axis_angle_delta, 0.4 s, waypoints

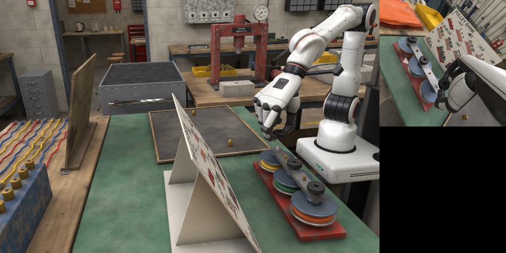R 478 311 123, -1 -2 -100, 87 49 -2, 19, tips 24 39 154, 25 94 156, 9 64 89, -15 61 79, -31 59 72. Base. Camera 854 1090 501, -12 -92 -37, -99 14 -3

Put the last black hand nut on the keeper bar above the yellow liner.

position: -0.1 0.7 -1.2; rotation: 0.77 -0.05 0.64 0.6; gripper: 0.3; thumb: 0.2 1.2 -0.4; index: 0.1 -1.1 -0.4; middle: 0.0 0.0 0.0; ring: 0.0 0.1 0.0; little: 0.1 0.0 0.0
base: 0.0 0.0 0.0
